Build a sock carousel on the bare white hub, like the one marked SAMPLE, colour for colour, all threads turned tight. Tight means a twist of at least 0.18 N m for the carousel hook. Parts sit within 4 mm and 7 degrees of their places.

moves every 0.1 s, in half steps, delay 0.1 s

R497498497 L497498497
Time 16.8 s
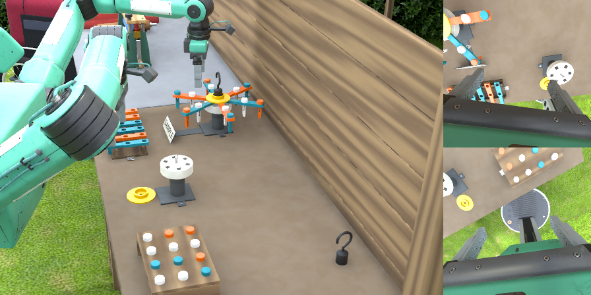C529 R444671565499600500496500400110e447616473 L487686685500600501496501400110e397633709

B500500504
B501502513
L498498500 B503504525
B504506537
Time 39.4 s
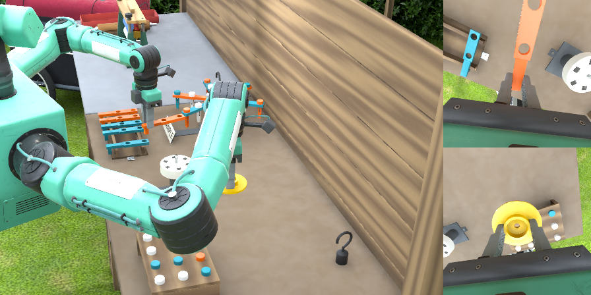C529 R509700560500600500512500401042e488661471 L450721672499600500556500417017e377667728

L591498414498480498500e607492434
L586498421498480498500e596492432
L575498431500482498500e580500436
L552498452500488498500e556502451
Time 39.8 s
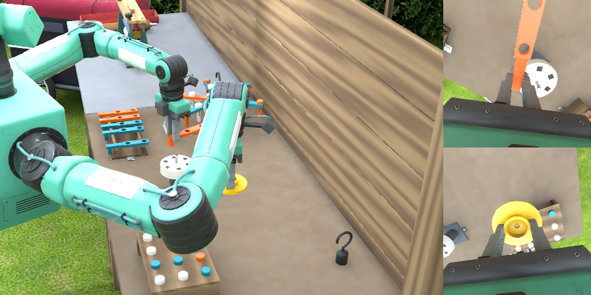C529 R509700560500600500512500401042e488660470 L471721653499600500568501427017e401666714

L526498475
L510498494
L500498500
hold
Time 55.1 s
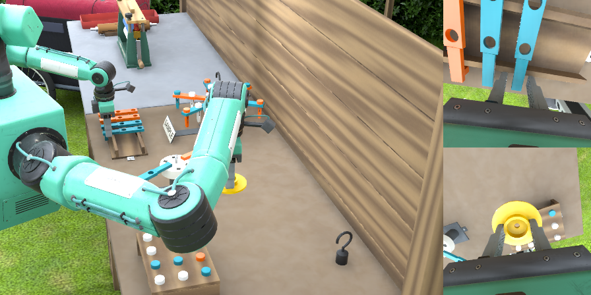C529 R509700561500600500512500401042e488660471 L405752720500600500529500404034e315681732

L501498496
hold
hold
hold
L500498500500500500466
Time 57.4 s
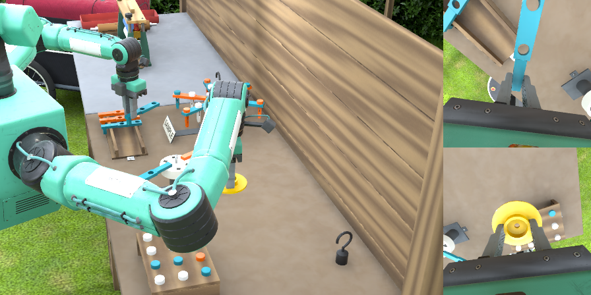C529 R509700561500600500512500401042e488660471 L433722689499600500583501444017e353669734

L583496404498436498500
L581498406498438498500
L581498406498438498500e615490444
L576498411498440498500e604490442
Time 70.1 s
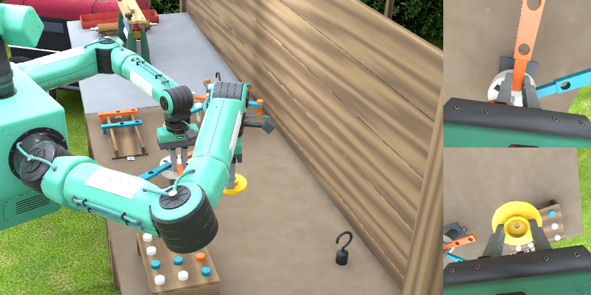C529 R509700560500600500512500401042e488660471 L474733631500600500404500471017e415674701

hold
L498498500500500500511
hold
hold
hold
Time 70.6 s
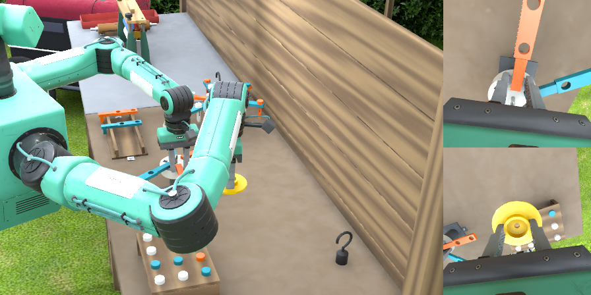C529 R509700560500600500512500401042e488660471 L475733631500600500404500471028e415674701

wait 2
L498482502
L498466502
L496458501
L496462501500500500506
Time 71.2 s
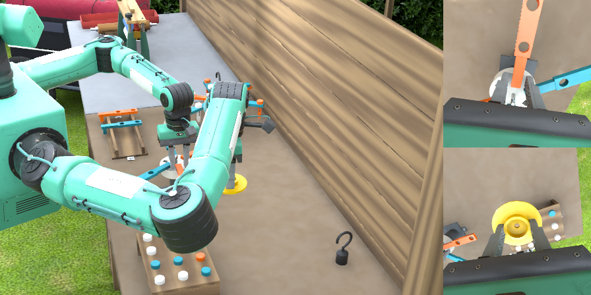C529 R509700560500600500512500401042e488660471 L475730631500600500404500471028e414672701

L492476508500496500500
L485492521500492500500e487488513
L468498552500482500500
L449498581500472500500
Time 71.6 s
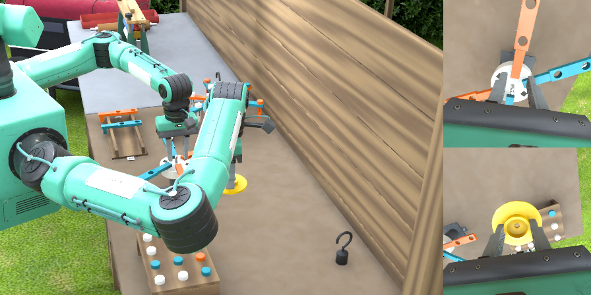C529 R509700560500600501512501401042e488660471 L473725633500600500405500469034e413669703

L434498600500464500500
L429498607500462500500
L428498609502460500500e396500571
L430498609502460500500e394496560
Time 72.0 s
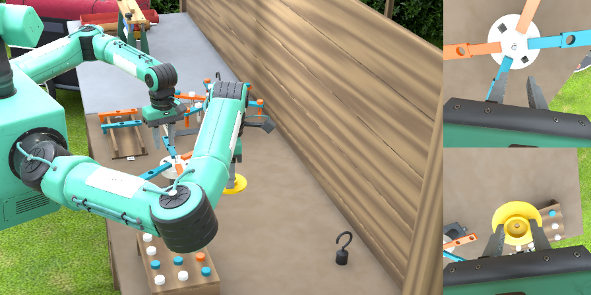C529 R509700561500600500512500401042e488660471 L460725653500600500416500446034e395669718

L430498609500460500500e387500554
L430498609500460502500e387506546
L430500611500460502500e385504537
L430500611502460500500e387504528
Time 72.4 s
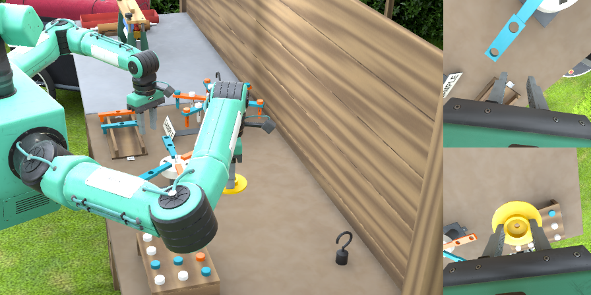C529 R509700560500600501512501401042e488660470 L445725676500600500436500423034e370669730

L430498609502462500500e382506522
L430498609500462500500e391508512
L430498609500460500500e392510506
L430498609502460500500e400508500
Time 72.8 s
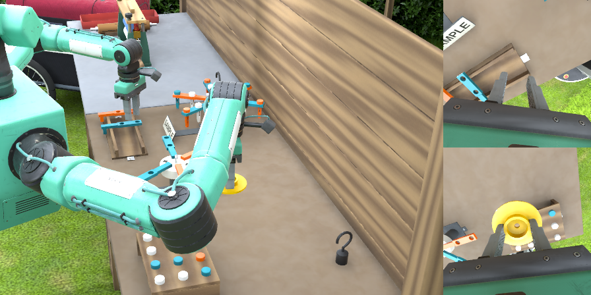C529 R509700560500600500512501401042e488660470 L430725700500600500461500408034e344670735

L430498609502460500500e409506494
L432498608500460500500e412506490
L432498608500460500500
L430504609500460500500
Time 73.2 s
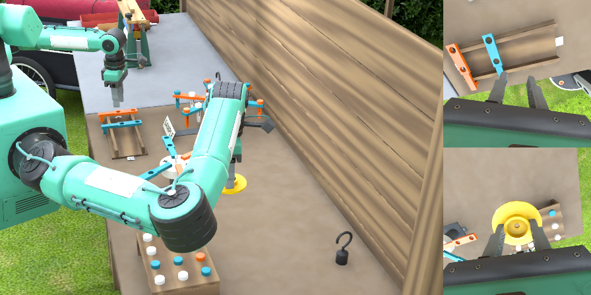C529 R509700560500600500512500401042e488660471 L414725724500600500491500400034e322672734

L432524608500462500500
L436546602502464500500
L449568581502470500500
L465582556500478500500
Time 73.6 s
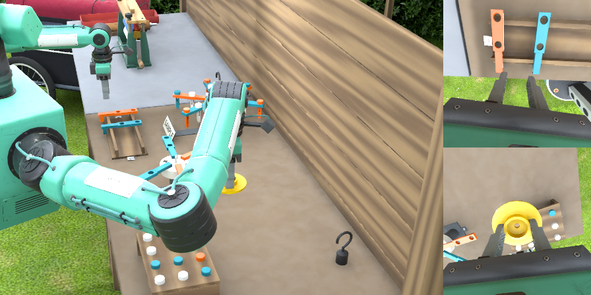C529 R509700561500600500512500401042e488660471 L399730747500600500519500402034e308675730

L482586527e500512502
L494578507e509506504
L500552498502500500500e512508503
L500530498
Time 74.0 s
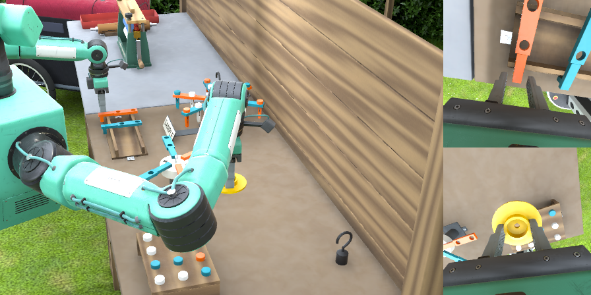C529 R509700561500600500512500401042e488660471 L394748755500600499529500404034e306678730

L498512498
hold
hold
hold
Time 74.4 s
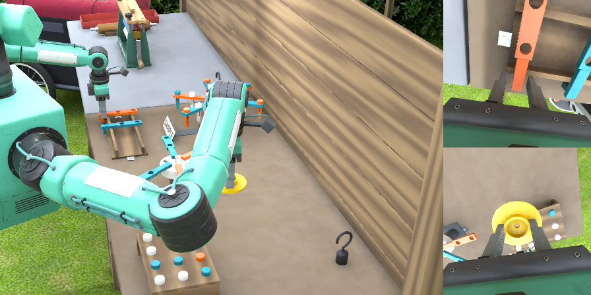C529 R509700561500600500512500401042e488660471 L394752755499600500529500404034e307679730

hold
L500498498
L501496496
L501496496
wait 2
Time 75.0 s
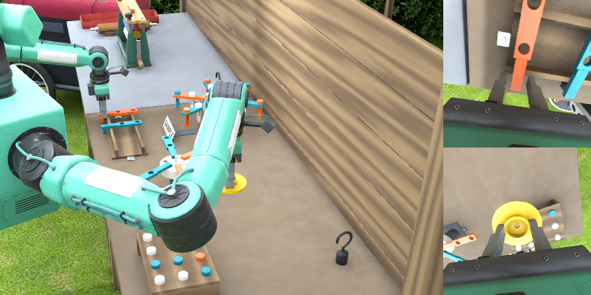C529 R509700561500600500512500401042e488660471 L394752754499600500529500404034e307679730

L498498500500500500466
hold
hold
hold
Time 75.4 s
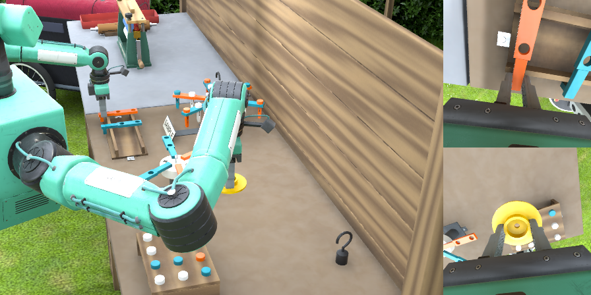C529 R509700561500600500512500401042e488660471 L394752754499600500529500404017e307679730

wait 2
L500484498
L498464498
L498434498
L502408492500506500500
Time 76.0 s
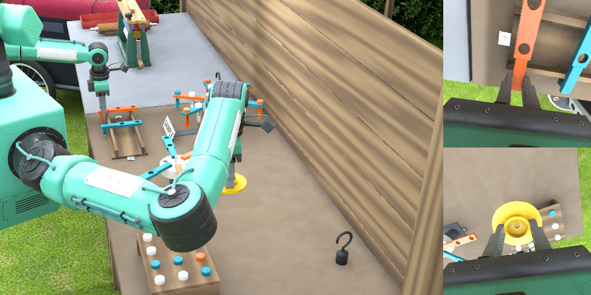C529 R509700561500600500512500401042e488660471 L394747754499600500529500404017e307679730

L514396473500526500500
L526400449500548500500
L542424421500572500500e535478510
L553452401500590500500e550478513
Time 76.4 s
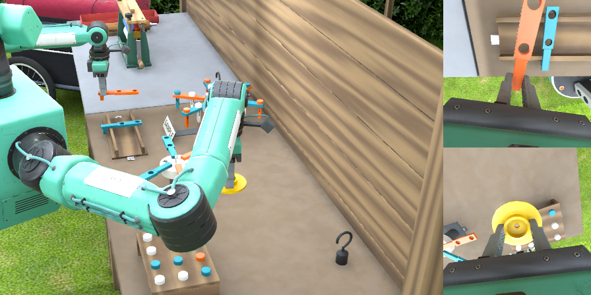C529 R509700561500600500512500401042e488660471 L399726747500600500504500400017e307675730

L559478392500598500500e558488515
L560494391500600500500e566490515
L560500391500602500500
L562498391500602500500
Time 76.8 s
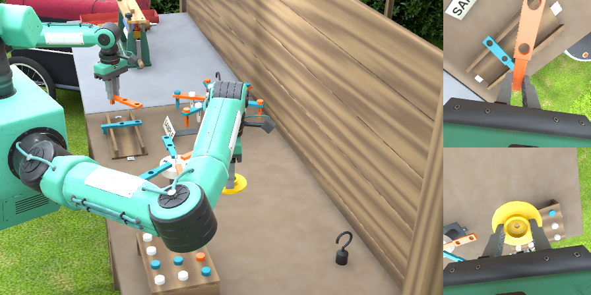C529 R509700561500600500512500401042e488660471 L413722724500600500435500424017e319672733

L562498391498602500500
L560500391498602500500e598492504
L559500392498602500500
L559498392500602498500
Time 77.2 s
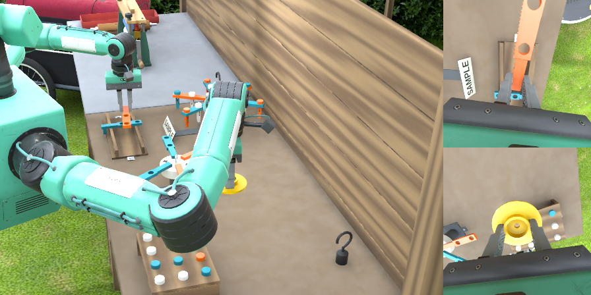C529 R509700561500600500512500401042e488660471 L427722701499600500400499491017e339670735

L560498391498600498500
L559498392498600500500e616498477
L559498392500602500500e618496469
L559498392500602498500e616494461
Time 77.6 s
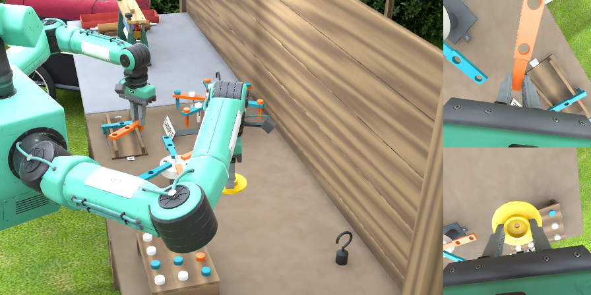C529 R509700560500600500512500401042e488660471 L441722677499600500422499562017e363670732

L559500392498602498500
L559498394498600500500
L555498402498594500500
L548498415498582498500e585502443
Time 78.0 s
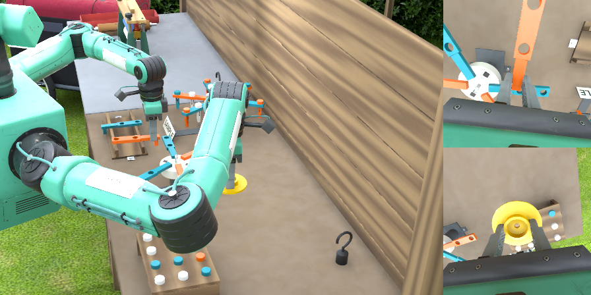C529 R509700560500600500512500401042e488660471 L455722654499600500486500599017e388670722

L530498441498556498500
L513498470500530498500
L502498490500512498500
hold
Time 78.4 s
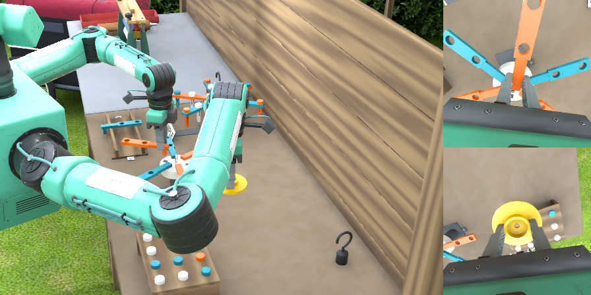C529 R509700560500600500512500401042e488660471 L461722643500600500523500597017e401670714

hold
hold
hold
hold
L497500503
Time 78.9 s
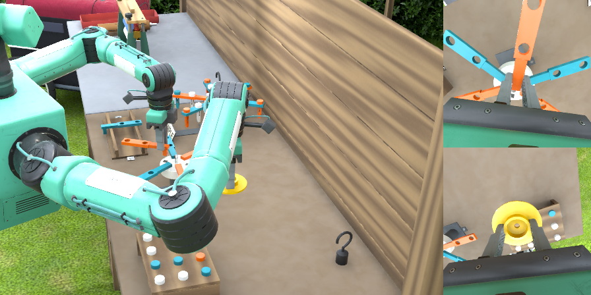C529 R509700560500600500512500401042e488660471 L461722643500600500523500597017e402670713

L495500503
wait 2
L498498502
hold
L498502500
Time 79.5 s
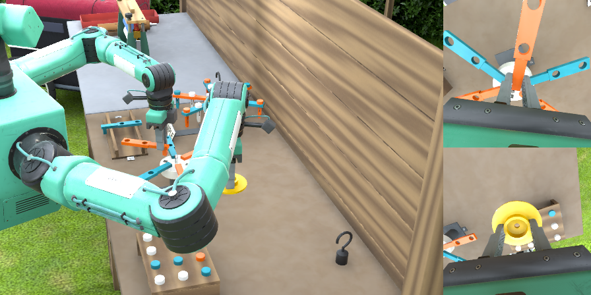C529 R509700560500600500512500401042e488660471 L461722644500600500523500597017e401670714

L496508499
L496518499
L496526499498500500500
L496532499
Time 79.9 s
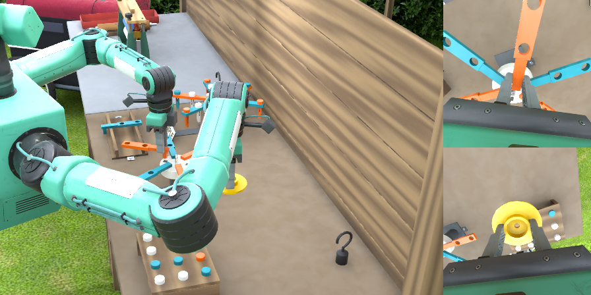C529 R509700560500600500512500401042e488660471 L461725643500600500523500597017e401671714

L498532502
L498528502
L498520502
L498512500
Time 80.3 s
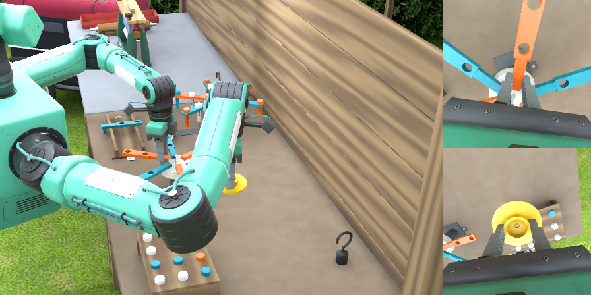C529 R509700560500600500512500401042e488660471 L461732643500600500523500597017e401676714

hold
hold
L496500501500500500511
hold
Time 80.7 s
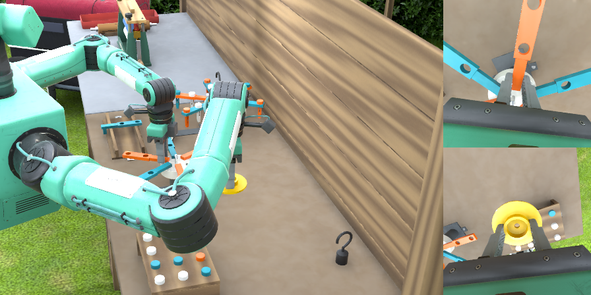C529 R509700560500600500512500401042e488660471 L461733643500600500523500597017e401677714

hold
hold
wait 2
L498484500
L498472502500500500506
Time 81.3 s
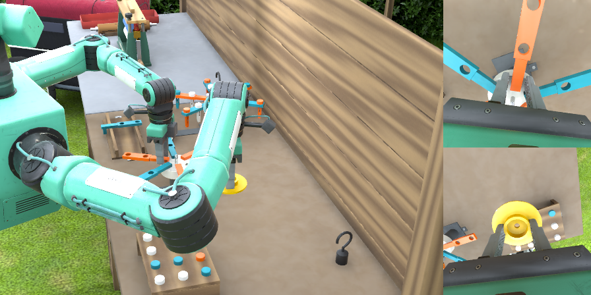C529 R509700560500600500512500401042e488660471 L461733643500600500523500597028e401677714

L495474503500496500500
L491484510500488500500e490486508
L479492530500466500500
L463498553500438500500
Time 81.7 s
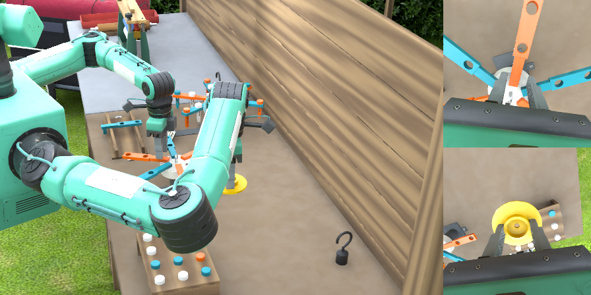C529 R509700560500600500512501401042e488660471 L460729645500600500516500599034e400674715

L451500573500416500500
L442498583500404500500e415498550
L440498585500398500500e407496549
L442498585500396502500e406500542
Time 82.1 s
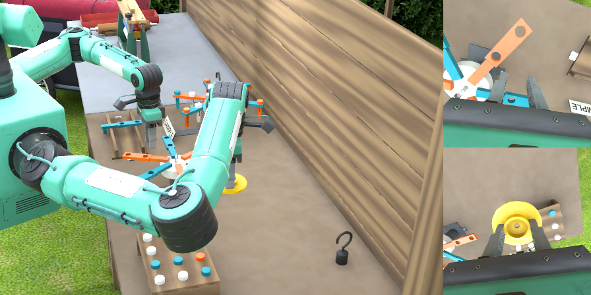C529 R509700561500600500512500401042e488660471 L449729661500600500453500588034e385673724

L441498587500396502500e404496536
L441498587500396500500
L441498587500396500500
L441498587500396502500
